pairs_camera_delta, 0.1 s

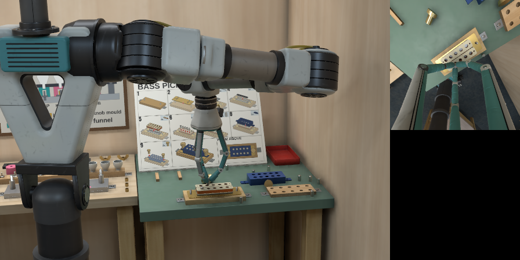R 35 136 1685, 3 96 27, 53 21 -82, 4, tips 0 -7 199, 8 4 199, -8 5 199. Base. Camera 653, -3 -96 -27

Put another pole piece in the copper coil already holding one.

position x=+1 y=+5 z=+0 grip=-1 thumb thumb_x=+0 thumb_y=+11 thumb_z=-4 index index_x=-16 index_y=-10 index_z=-7 middle middle_x=+17 middle_y=-9 middle_z=-7 | base forward=+0 left=+0 turn_left=+0.0
